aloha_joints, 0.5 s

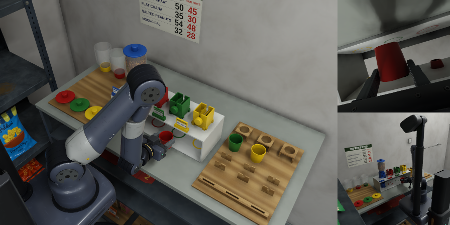R joints 36 53 134 145 79 -4, 439 -120 83, 96 1 -29, 0 100 0, 57. Torso joints 541. Base. Camera -264 -629 1053, 59 42 -69, 58 -81 1
[0.621, 0.931, 2.333, 2.533, 1.379, -0.074, 0.51, 0.541, 0.000, 0.000, 0.000]

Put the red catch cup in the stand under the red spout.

[0.623, 0.931, 2.332, 2.532, 1.379, -0.073, 0.46, 0.541, -0.001, 0.111, -0.002]
